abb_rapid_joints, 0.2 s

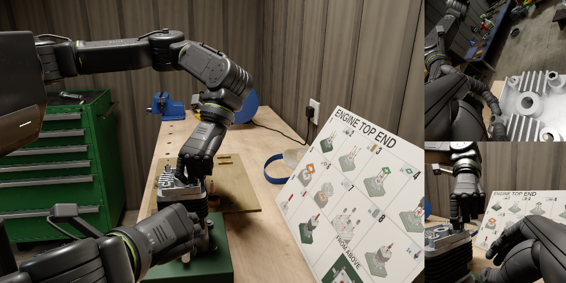R joints 35 55 -47 106 119 -35 -15, 482 -99 175, -18 76 -62, 79 49 36, 11, tips 13 27 105, 18 51 105, 3 51 105, -10 52 102, -23 53 92. L joints 94 27 -101 82 129 -66 -71, 494 21 186, -1 1 -100, 44 90 1, 4, tips 15 -26 91, 19 -47 93, 5 -38 52, -9 -36 47, -18 -35 43. Torso joints 812. Base. Camera 625 -479 462, -18 92 -35, 98 18 -4
T_ROB_R: MoveAbsJ [35.4,54.9,-47.2,106.3,118.7,-35.2,-15.1], vmax, fine, tool0;
T_ROB_R: g_MoveTo 10.8;
T_ROB_R: Set_thumb [12.7,27.4,104.5];
T_ROB_R: Set_index [17.6,50.9,105.4];
T_ROB_R: Set_middle [3.4,50.8,105.2];
T_ROB_R: Set_ring [-10.4,51.5,102.4];
T_ROB_R: Set_little [-23.2,53.1,91.6];
T_ROB_L: MoveAbsJ [93.9,26.6,-100.8,82.5,129.4,-66.5,-70.8], vmax, fine, tool0;
T_ROB_L: g_MoveTo 4.2;
T_ROB_L: Set_thumb [14.9,-25.9,90.5];
T_ROB_L: Set_index [18.8,-47.3,92.7];
T_ROB_L: Set_middle [5.1,-38.2,52.2];
T_ROB_L: Set_ring [-8.5,-35.9,46.7];
T_ROB_L: Set_little [-18.1,-34.7,43.2];
Set_torso [811.9];
Set_base [0.0,0.0,0.0];

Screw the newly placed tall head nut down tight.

T_ROB_R: MoveAbsJ [35.5,55.0,-47.1,106.3,118.7,-35.2,-15.0], vmax, fine, tool0;
T_ROB_R: Set_index [17.6,51.5,105.8];
T_ROB_R: Set_middle [3.4,50.9,105.2];
T_ROB_R: Set_ring [-10.5,51.4,102.4];
T_ROB_R: Set_little [-23.1,53.6,91.7];
T_ROB_L: MoveAbsJ [103.0,33.1,-112.0,98.6,117.8,-40.6,-31.9], vmax, fine, tool0;
T_ROB_L: g_MoveTo 9.7;
T_ROB_L: Set_thumb [14.9,-21.9,90.5];
T_ROB_L: Set_index [18.8,-53.3,92.7];
T_ROB_L: Set_middle [5.1,-37.2,54.2];
T_ROB_L: Set_ring [-8.8,-35.3,47.0];
T_ROB_L: Set_little [-17.8,-34.7,43.3];
Set_base [0.1,-0.1,0.0];
